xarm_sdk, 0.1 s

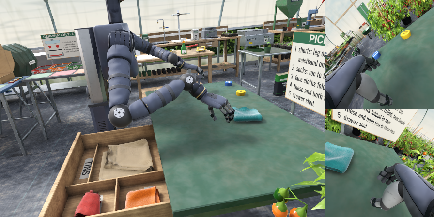R 473 -408 897, 24 4 -97, 81 -56 18, 50, tips 15 14 125, 21 80 125, 4 79 126, -12 79 121, -28 82 109. L 524 205 908, 26 0 -97, -97 -1 -26, 88, tips 15 5 124, 21 -98 126, 4 -99 126, -13 -99 122, -27 -99 105. Base. Camera 139 -1234 1317, 8 92 -38, 99 -13 -9
right.set_servo_cartesian([472.7, -407.8, 896.9, 169.7, -9.6, 56.8])
right.set_gripper_position(446)
right.move_thumb(14.8, 14.1, 124.6)
right.move_index(21.0, 79.5, 125.3)
right.move_middle(3.6, 79.3, 125.6)
right.move_ring(-12.4, 79.5, 121.5)
right.move_little(-27.7, 81.8, 109.1)
left.set_servo_cartesian([524.5, 204.5, 908.1, -165.0, -0.2, -89.6])
left.set_gripper_position(783)
left.move_thumb(15.1, 4.9, 124.3)
left.move_index(20.9, -98.4, 125.6)
left.move_middle(4.1, -98.6, 125.6)
left.move_ring(-12.6, -99.0, 121.8)
left.move_little(-27.4, -98.8, 105.3)
base.move(0.0, 0.0, 0.0)

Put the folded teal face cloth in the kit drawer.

right.set_servo_cartesian([500.8, -381.8, 896.8, 169.8, -9.9, 59.8])
right.set_gripper_position(444)
right.move_thumb(14.8, 14.3, 124.6)
right.move_index(21.1, 79.5, 125.3)
right.move_middle(3.7, 79.1, 125.7)
right.move_ring(-12.1, 79.9, 121.1)
right.move_little(-27.6, 81.9, 109.1)
left.set_servo_cartesian([524.5, 204.5, 907.9, -165.0, -0.3, -89.6])
left.move_thumb(15.1, 4.4, 124.2)
left.move_index(20.9, -98.4, 125.7)
left.move_middle(4.1, -98.8, 125.6)
left.move_ring(-12.6, -98.8, 121.1)
left.move_little(-27.4, -99.2, 104.8)
